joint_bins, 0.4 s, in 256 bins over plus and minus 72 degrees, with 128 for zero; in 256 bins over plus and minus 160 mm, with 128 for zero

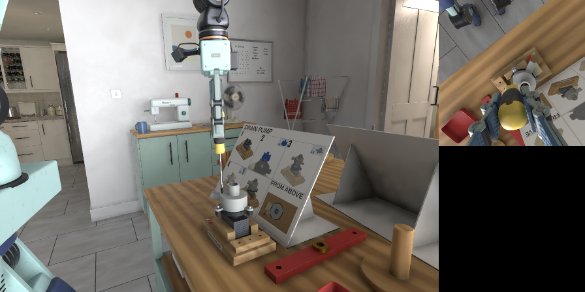R joints 5 17 14 102 -4 62 18, 487 50 305, 0 0 -100, 15 99 0, 30. Torso joints 369. Base. Camera 362 -501 374, 22 95 -20, 97 -23 -4

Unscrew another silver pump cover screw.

119 133 113 120 132 130 201 40 128 128 128 128
